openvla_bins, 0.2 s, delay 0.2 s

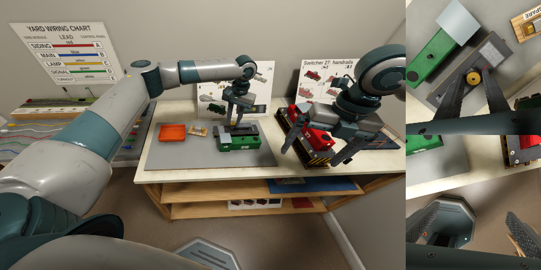R 325 62 448, 0 69 73, 94 24 -23, 128. L 147 -60 705, 0 68 73, -83 -40 38, 35. Camera 562, 0 -68 -73

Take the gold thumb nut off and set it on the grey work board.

128 128 128 128 128 128 255 128 128 128 128 129 127 0
